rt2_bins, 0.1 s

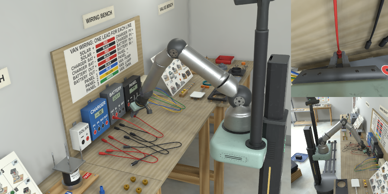R 679 -67 38, 55 -20 -81, 35 94 0, 14. Base. Camera -273 1567 951, 43 -81 -39, -90 -44 -8

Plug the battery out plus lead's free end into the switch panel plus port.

0 125 124 138 127 130 142 255 128 128 128
